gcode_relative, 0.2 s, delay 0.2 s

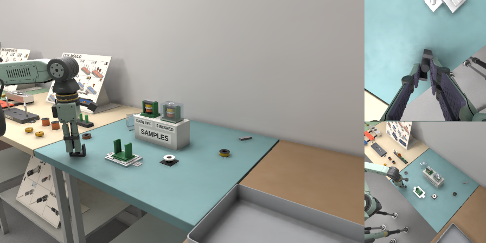R 496 53 40, 0 0 -100, -69 -72 0, 19. Base. Camera 33 -707 397, 77 55 -32, 58 -81 0

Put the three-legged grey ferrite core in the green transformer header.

G91 G1 X0.0 Y0.0 Z0.0 A0.0 B0.0 C0.2 S18.6
